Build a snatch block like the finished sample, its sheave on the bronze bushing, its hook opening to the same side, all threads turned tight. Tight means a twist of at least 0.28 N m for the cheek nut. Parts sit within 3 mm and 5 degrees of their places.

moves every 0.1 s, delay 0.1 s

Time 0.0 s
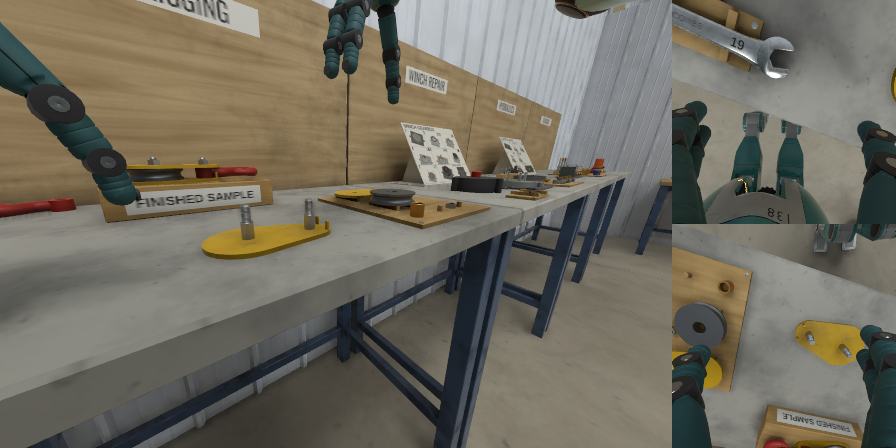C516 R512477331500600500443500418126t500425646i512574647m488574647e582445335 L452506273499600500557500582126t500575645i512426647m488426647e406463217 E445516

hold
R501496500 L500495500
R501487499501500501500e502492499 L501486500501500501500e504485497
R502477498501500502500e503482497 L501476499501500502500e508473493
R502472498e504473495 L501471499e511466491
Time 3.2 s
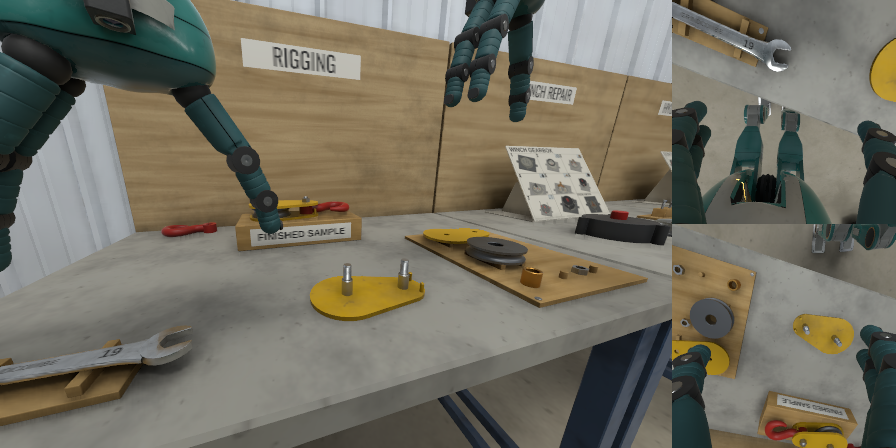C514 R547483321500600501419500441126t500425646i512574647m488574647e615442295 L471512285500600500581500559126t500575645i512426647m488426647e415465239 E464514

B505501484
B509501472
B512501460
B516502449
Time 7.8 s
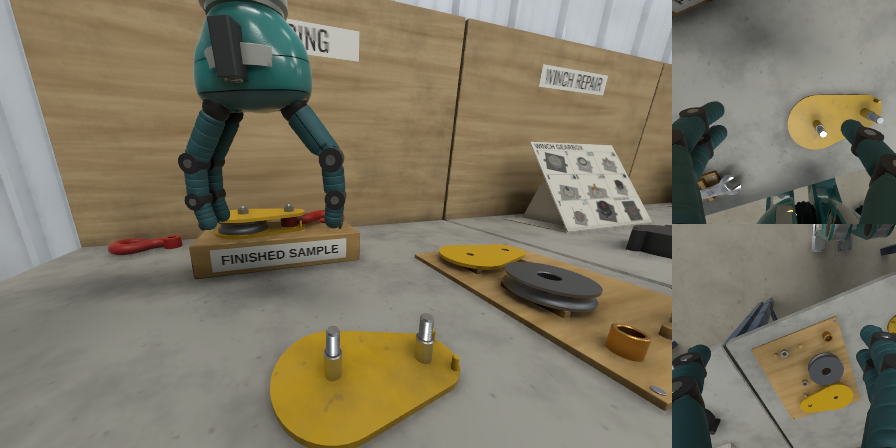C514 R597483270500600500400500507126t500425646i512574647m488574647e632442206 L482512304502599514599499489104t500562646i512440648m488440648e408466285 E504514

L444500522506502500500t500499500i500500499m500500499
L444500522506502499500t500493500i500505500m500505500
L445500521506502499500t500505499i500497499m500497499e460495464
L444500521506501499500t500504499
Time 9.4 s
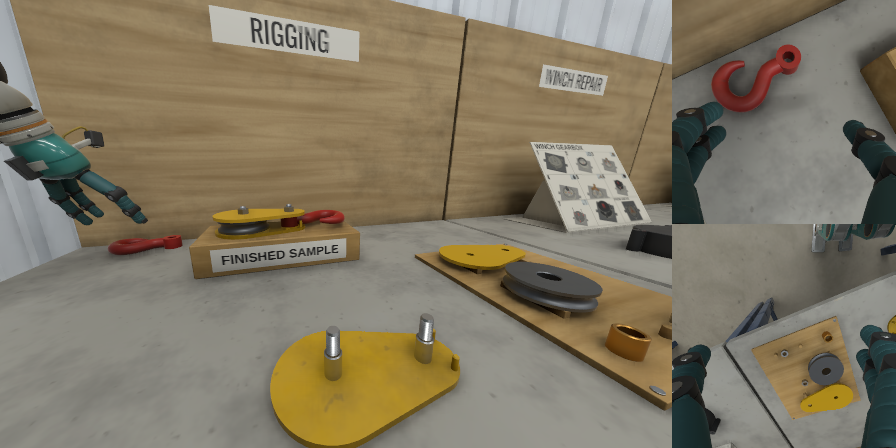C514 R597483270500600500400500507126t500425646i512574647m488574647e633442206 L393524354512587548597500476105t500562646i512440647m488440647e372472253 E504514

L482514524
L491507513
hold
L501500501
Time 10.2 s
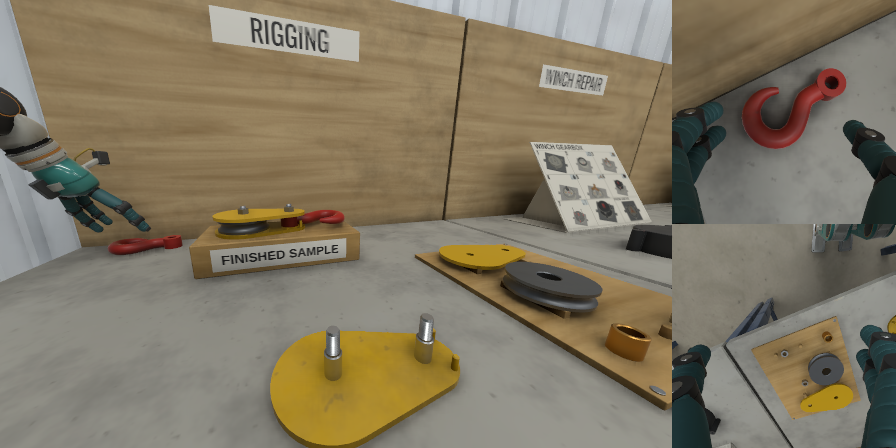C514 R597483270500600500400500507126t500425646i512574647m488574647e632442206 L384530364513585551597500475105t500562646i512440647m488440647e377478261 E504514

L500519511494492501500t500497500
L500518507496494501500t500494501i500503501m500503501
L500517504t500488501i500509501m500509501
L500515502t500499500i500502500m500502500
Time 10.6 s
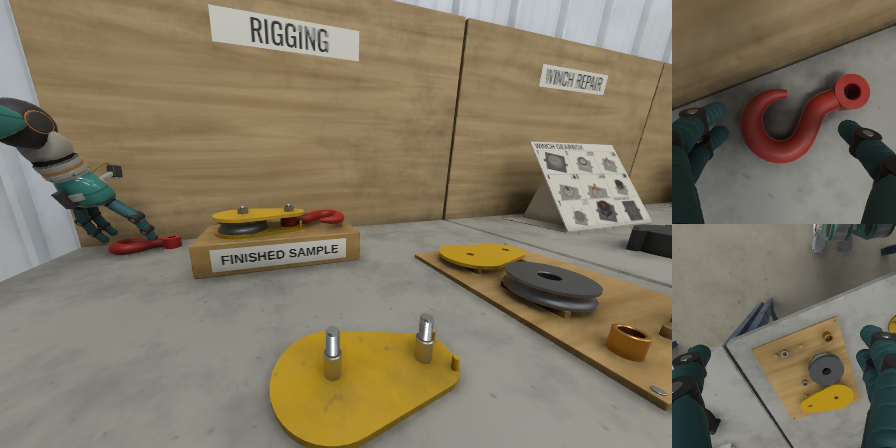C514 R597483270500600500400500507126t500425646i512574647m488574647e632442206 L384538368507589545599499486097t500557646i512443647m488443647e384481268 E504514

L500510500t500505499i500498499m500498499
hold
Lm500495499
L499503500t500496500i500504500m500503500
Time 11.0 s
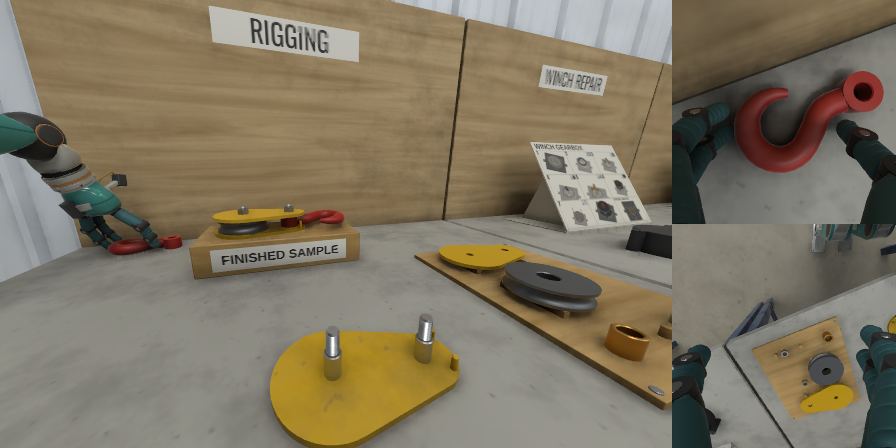C514 R597483270500600500400500507126t500425646i512574647m488574647e632442206 L384541369506589546599500487095t500557646i512444647m488446647e385483269 E504514

Lt500486500i500512500m500512500
Li500512500m500512500
Li500512500m500513500
Lt500505500i500499500m500501501
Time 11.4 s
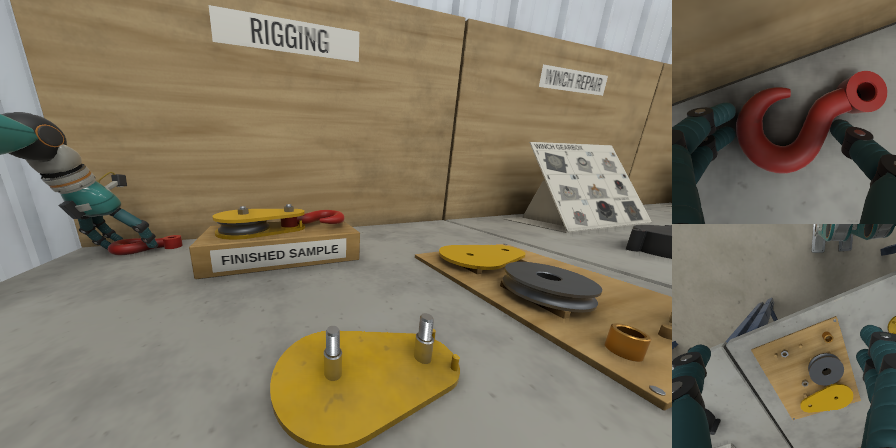C514 R597483270500600500400500507126t500425646i512574647m488574647e632442206 L383542369505589546599501487081t500549646i512452647m488450646e385483269 E504514

Lt500500501i500503500m500502501
L502502498t500498500
L506501490t500492500i500508500m500507500
L512500479t500492500i500509500m500509500
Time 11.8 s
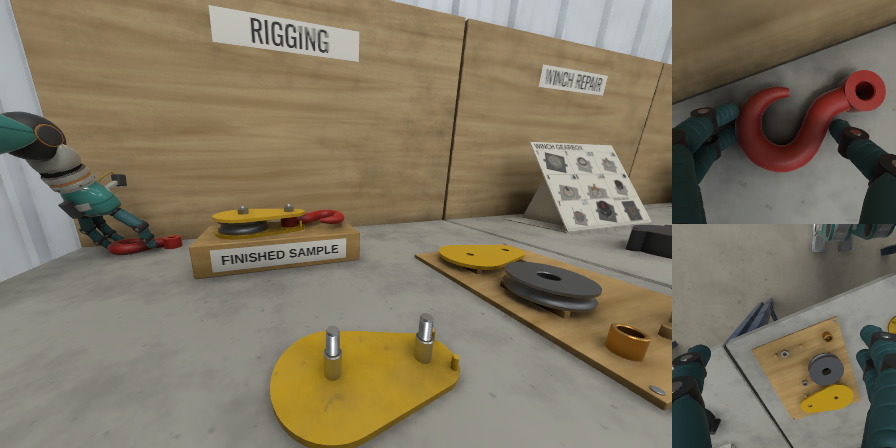C514 R597483270500600500400500507126t500425646i512574647m488574647e632442206 L384541368505589546599501487079t500548646i512453647m488452647e384483268 E504514

L518499467499501499500t500493500i500510500m500509500
L522499460499503500500t500494500i500511500m500507500
L523499459500506500500t500494499i500512499m500507499
L524501459500509499500t500497499i500509499
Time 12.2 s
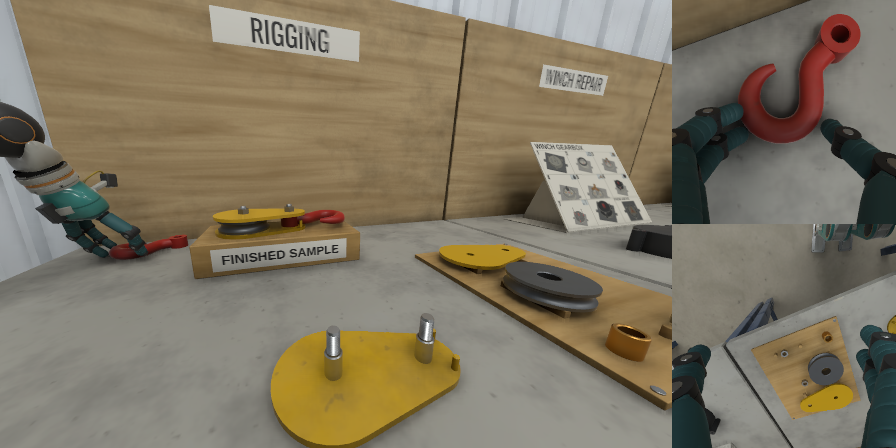C514 R597483270500600500400500507126t500425646i512574647m488574647e633442206 L392541354506589545599501484064t500541646i512458647m488461647e375479257 E504514

L524501459499510499500t500501500i500502500m500499500
L519500467499508499500t500502500
L508499484
hold
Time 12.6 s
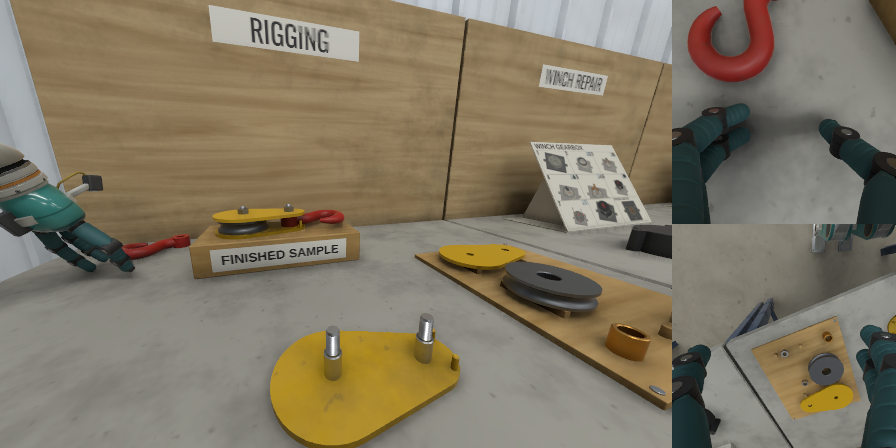C514 R597483270500600500400500507126t500425646i512574647m488574647e632442206 L401541338512589544596500472061t500540645i512462647m488462646e368473246 E504514

hold
L500500500500500500500
L498500497 B500500498
L494500495500499500500 B500500495
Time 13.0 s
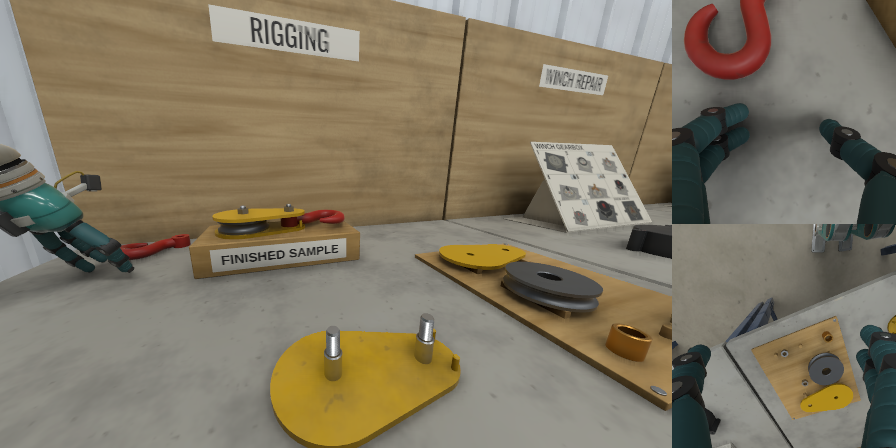C514 R597483270500600500400500507126t500425646i512574647m488574647e632442206 L401541338513589544596500472062t500540645i512461647m488461646e368473245 E504514

L491500493500498500500 B501500491
L488500491500497500500 B501500488
L485500489500497500500 B502500486
L483500486500497500500 B502500484
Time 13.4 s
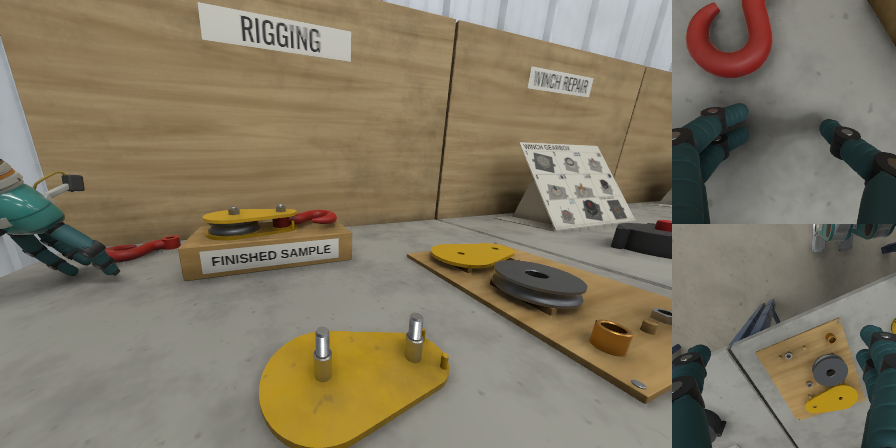C514 R597483270500600500400500507126t500425646i512574647m488574647e632442206 L397541335512589544597500475062t500540645i512461647m488461646e366471242 E504514

L482500484500496500500 B502499481
L481501483500496500500 B502499479
L480500481500496500500 B502500479
L479501480500495500500 B502500478
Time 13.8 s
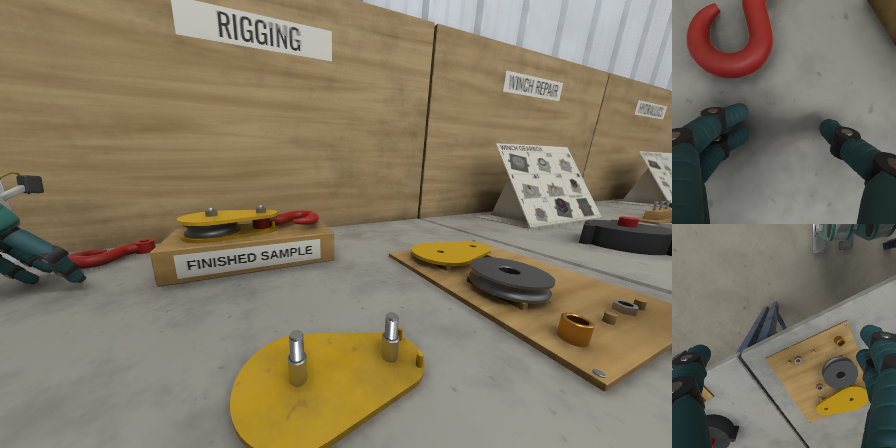C514 R597483270500600500400500507126t500425646i512574647m488574647e633442206 L390541329509589545598500480062t500540645i512461647m488461646e364466235 E504514

L479501480500495500500 B502500478
L481500480500496500500 B502500478
L482500481499496500500 B502500479
L484500482499496500500 B502499480
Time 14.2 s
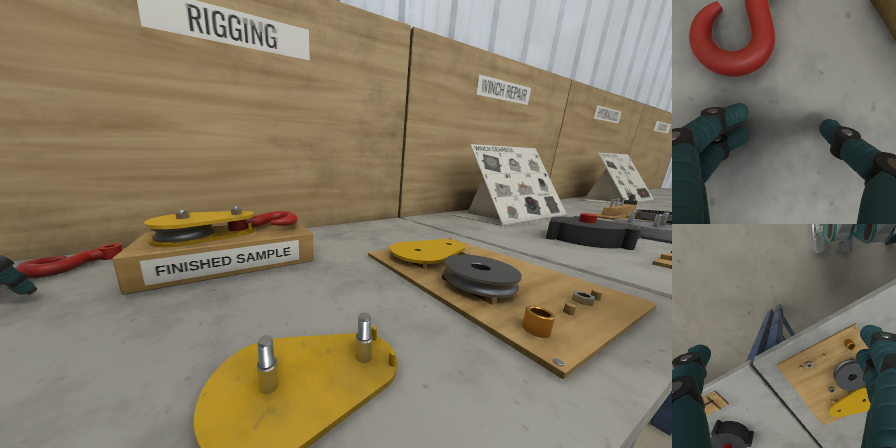C514 R597483270500600500400500507126t500425646i512574647m488574647e633442206 L381541319506589546599500487062t500540645i512461647m488461646e363459227 E504514

L485500483500496500500 B501499482
L487500484500497500500 B501500484
L489500487500498500500 B501500487
L491501491500498500500 B501500490
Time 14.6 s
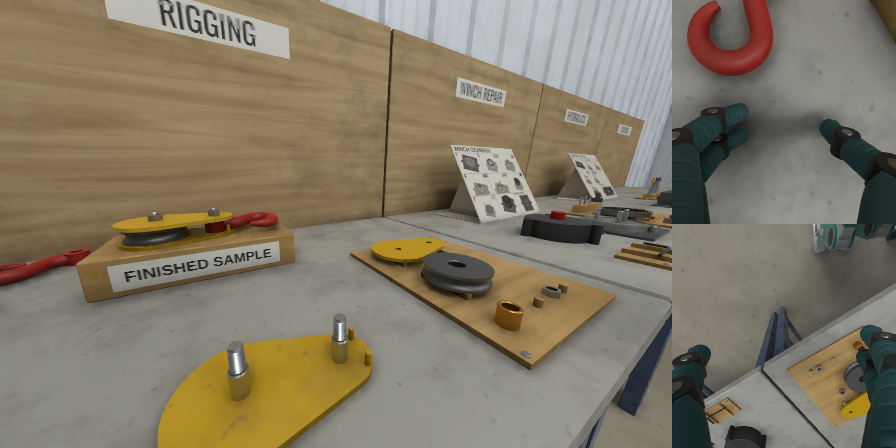C514 R597483270500600500400500507126t500425646i512574647m488574647e632442206 L374541312503589546600500493062t500540645i512461647m488461646e364453221 E504514

L494501493 B501500492
L497500496500499500500
hold
hold
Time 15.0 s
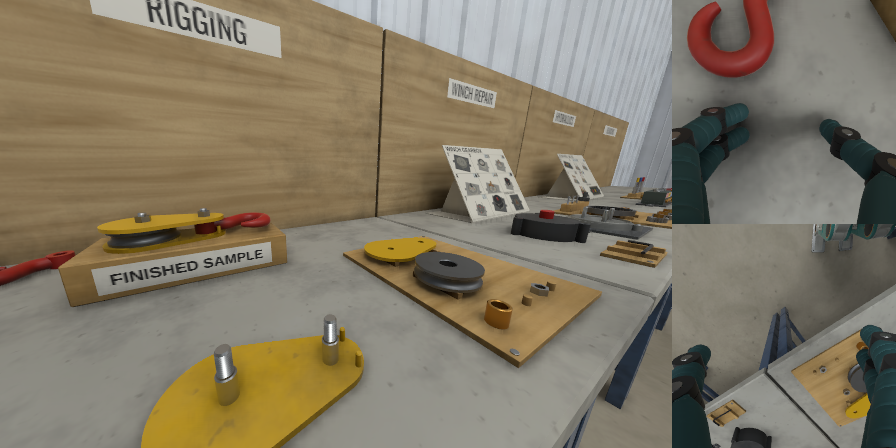C514 R597483270500600500400500507126t500425646i512574647m488574647e632442206 L371541309502589546600500495062t500540645i512461647m488461646e365450219 E504514

L500500500
hold
hold
L500486501t500506500i500493500m500493500
L499473502500497500500t500515500i500484500m500485500
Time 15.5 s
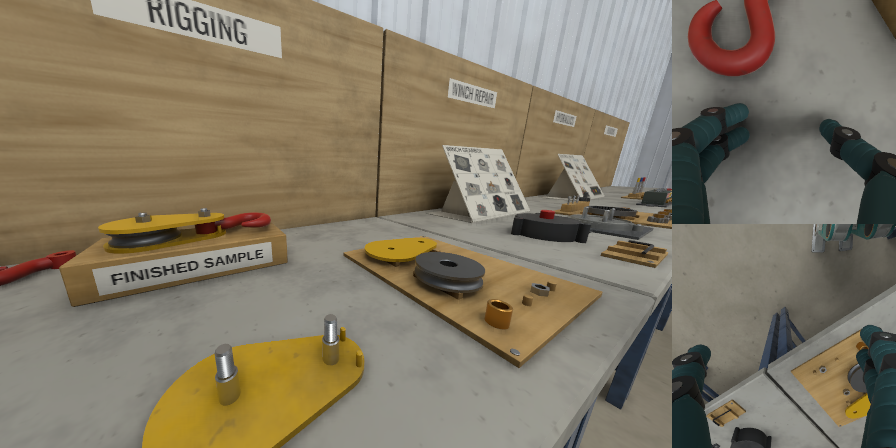C514 R597483270500600500400500507126t500425646i512574647m488574647e632442206 L371541309502589546600500495062t500540645i512461647m488461646e365450219 E504514

L499475503498486500500t500519500i500480500m500480500
L500485503496474499500t500515500
L500490504495466499500
L500490506494460498500
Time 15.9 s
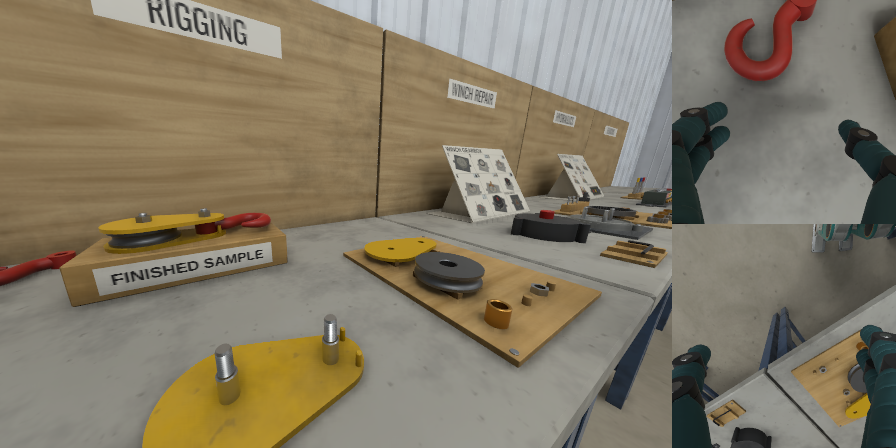C514 R597483270500600500400500507126t500425646i512574647m488574647e632442206 L371532310494590543599500515097t500558646i512443647m488443647e365448218 E504514

L499490507494456497500
L498491508494454496500t500501500i500499500
L497492510494453495500
L497494511495453494500
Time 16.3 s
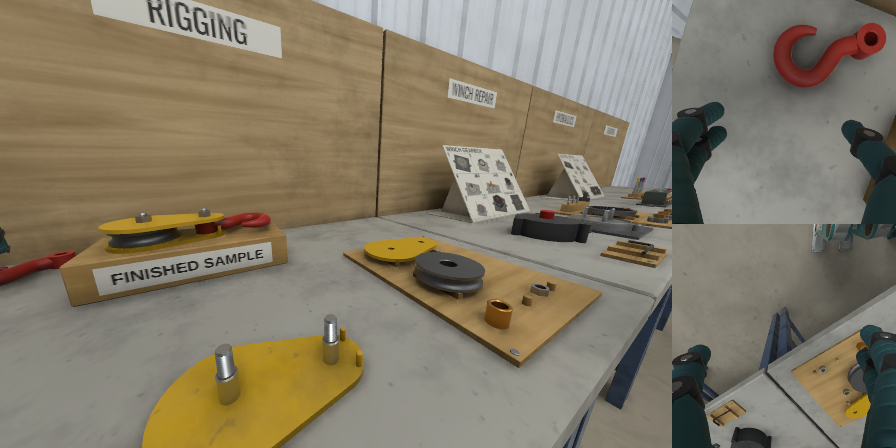C514 R597483270500600500400500507126t500425646i512574647m488574647e632442206 L370527313475594522563499577103t500561646i512440647m488440646e364458228 E504514

L496496512496454494500
L495497513498454494500
L495498513499454494500e513513531
L494500514500454494500
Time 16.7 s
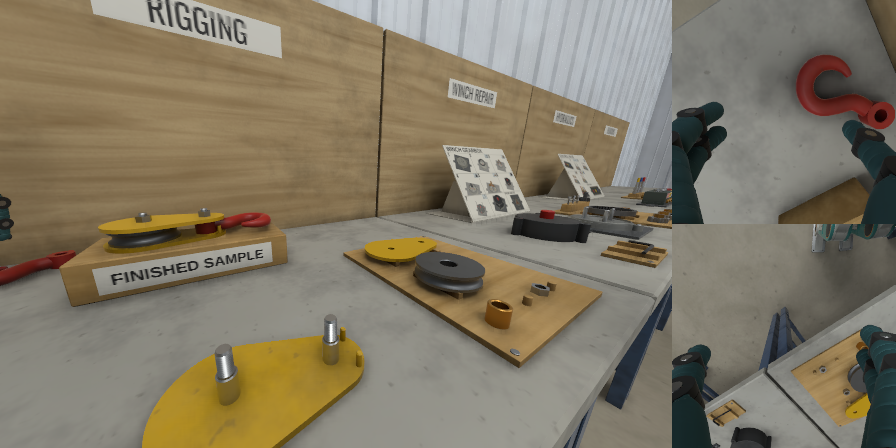C514 R597483270500600500400500507126t500425646i512574647m488574647e632442206 L367525318477597500498499600104t500561646i512440647m488440646e367469243 E504514

L494500515501454494500
L494503514502454494500
L494502513504454495500
L494502512504454496500
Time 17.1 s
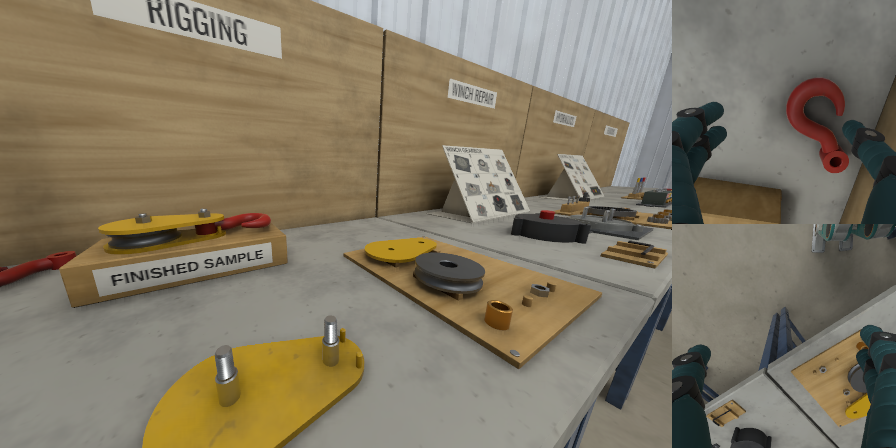C514 R597483270500600500400500507126t500425646i512574647m488574647e632442206 L365526323488599491440500580104t500561646i512440647m488440646e373474254 E504514

L494503512505454497500
L494505513506455498500
L493507514505458499500
L493509513504468500500
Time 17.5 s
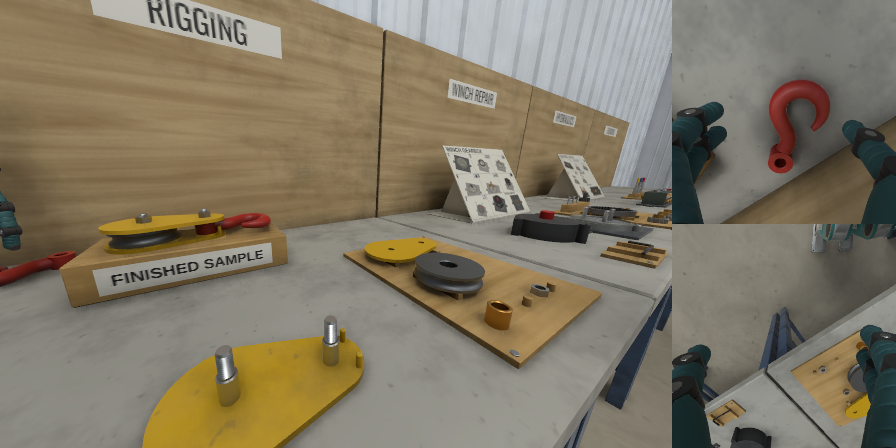C514 R597483270500600500400500507126t500425646i512574647m488574647e632442206 L362528330499600496401500516104t500561646i512440647m488440646e376476259 E504514

L495510511503480500500
L497506506501491500500
hold
L500500500
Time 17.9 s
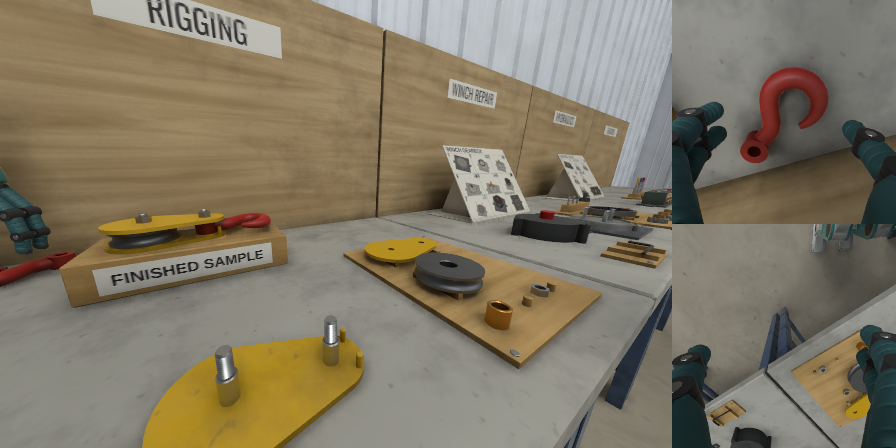C514 R597483270500600500400500507126t500425646i512574647m488574647e632442206 L360531334500600500401500490104t500561646i512440647m488440646e378478262 E504514

hold
L499502500
L495509502500499500500
L493517502
L495521502
